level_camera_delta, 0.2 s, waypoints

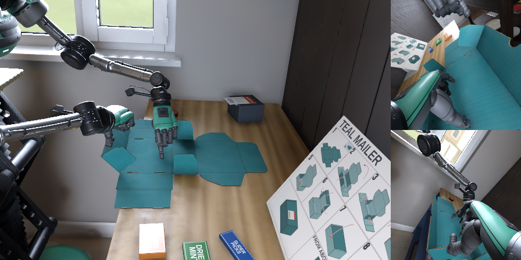R -202 463 924, 6 89 45, 25 -45 86, 28, tips 16 17 106, 16 76 107, 6 43 74, -10 40 66, -22 39 60. L -88 565 1041, 1 100 -1, -22 1 98, 68, tips 15 11 123, 15 -101 125, 6 -44 74, -10 -40 66, -21 -39 60. Base. Camera 1419, 2 43 90, 100 -5 0

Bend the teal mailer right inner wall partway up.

R507504469510509493501t500500500i500500500m501499500r500500500l500500500 L498507502501500501485t501497501i501509502m500500500r500500500l500500499
